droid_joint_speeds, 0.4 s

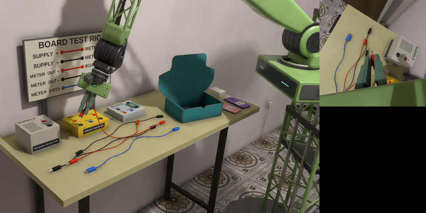R joints -3 55 108 118 18 -11, 927 119 956, 40 30 -87, 91 -24 34, 10. Torso joints 857. Base. Camera 879 1272 1502, -18 -90 -40, -98 16 8

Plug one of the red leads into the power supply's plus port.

[-0.07, -0.05, -0.04, -0.05, -0.48, -0.45, 1.00, 0.000, 0.000, 0.000, 0.000]
